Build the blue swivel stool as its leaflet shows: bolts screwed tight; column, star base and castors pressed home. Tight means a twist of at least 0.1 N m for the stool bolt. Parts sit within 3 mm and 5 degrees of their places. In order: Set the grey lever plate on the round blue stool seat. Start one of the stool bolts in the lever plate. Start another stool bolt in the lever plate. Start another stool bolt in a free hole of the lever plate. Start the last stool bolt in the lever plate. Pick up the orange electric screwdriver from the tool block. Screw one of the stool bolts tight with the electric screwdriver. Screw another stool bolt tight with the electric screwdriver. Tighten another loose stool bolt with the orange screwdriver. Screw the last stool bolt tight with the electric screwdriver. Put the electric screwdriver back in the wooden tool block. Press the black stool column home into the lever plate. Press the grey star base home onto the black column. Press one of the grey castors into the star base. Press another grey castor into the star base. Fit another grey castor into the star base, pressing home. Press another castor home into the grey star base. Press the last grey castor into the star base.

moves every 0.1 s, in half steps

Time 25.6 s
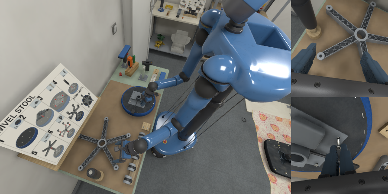C555 R506756404469594484546500411009e595707450 L464727296436576500501500600094e565706339

R502504498500500498500
R502510498502500496500
R500512500
R500514500
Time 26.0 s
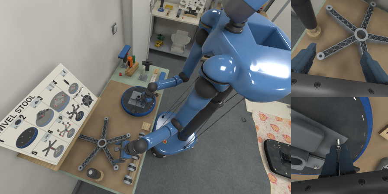C555 R506758404471594485546500411009e595707450 L464727296436577501501500600094e565706339

R500516500
R502516500
R500510500
R500504500
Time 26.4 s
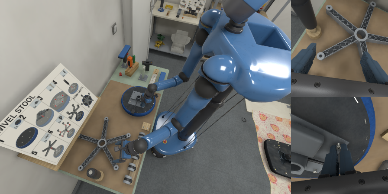C555 R506761404471594485546500411009e595707450 L464727296436576500501500600094e565706339

hold
hold
R500498498500500500512
hold
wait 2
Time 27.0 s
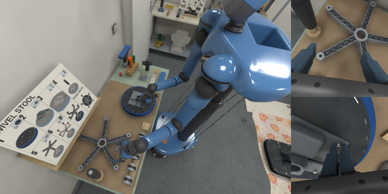C555 R506761404471594485546500411012e595707450 L464727296436576500501500600094e565706339

hold
hold
R500496502
R500478500
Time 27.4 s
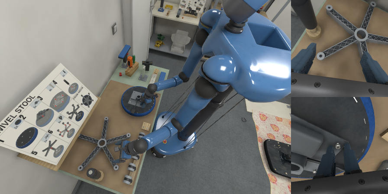C555 R506761404471594485546500411021e595707450 L464727296436576501501500600094e565706339

R502460492500494500500
R504468456500476498500
R506488416502458498500
R507508392502450498500
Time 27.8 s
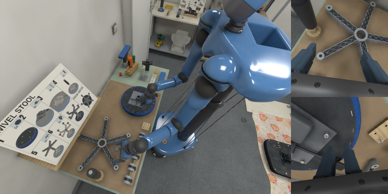C555 R507755395474595481560500420021e590707447 L464727296436576500501500600094e565706339

R508518381500448498500
R510522381498450500500
R510526385498452502500
R509530399496454502500
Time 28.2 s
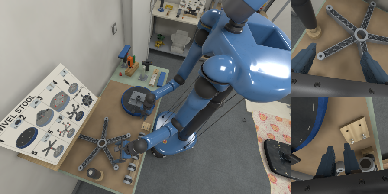C555 R509760369483595473586500448021e580704436 L464727296436577500501500600094e565706339

R508532417496458502500
R506532452496474502500
R501530482498488500500
R502520498
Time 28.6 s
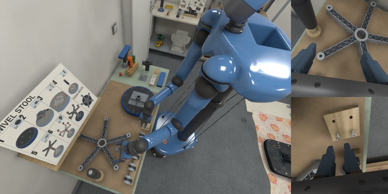C555 R510767357489594468595500468021e575701429 L464727296436577501501500600094e565706339

R500506502
hold
hold
R500512502
